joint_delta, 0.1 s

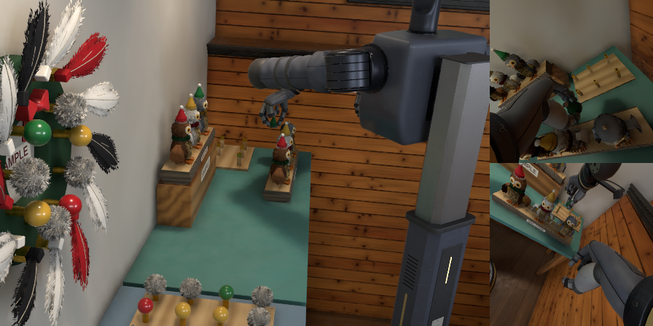R joints 65 74 -76 126 72 -49 10, 441 -219 207, 0 0 -100, 71 71 0, 14, tips 14 26 125, 15 68 125, 6 43 74, -10 41 66, -21 39 59. L joints 77 9 -92 76 48 -106 124, 594 68 165, 1 1 -100, -50 -86 -1, 22, tips 15 -29 124, 24 -65 125, 6 -66 125, -10 -42 56, -22 -42 51. Torso joints 784. Base. Camera -1001 1186 775, 79 -50 -37, -52 -85 5

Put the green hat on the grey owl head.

R500500500500499500501501t500501500i500500500m500500499r500500500l500500499 L531479491526492554400485t501491498i499504499m500504499r500500500l500500500 B500500500
